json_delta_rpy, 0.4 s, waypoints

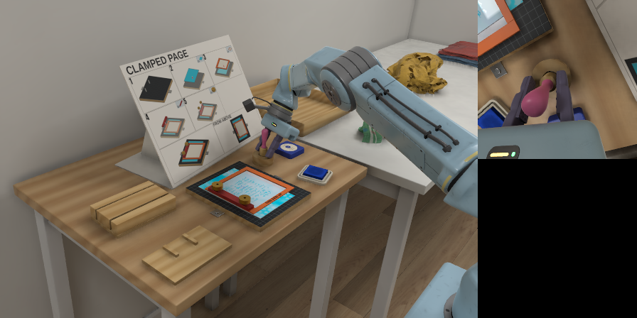R 703 -224 838, 13 48 -87, 96 -26 0, 32. Camera 44 682 1383, 56 -69 -46, -76 -65 5

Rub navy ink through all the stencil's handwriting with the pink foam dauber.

{"arm": {"position": {"x": -0.1, "y": -0.2, "z": 0.1}, "grip": 0.00}}
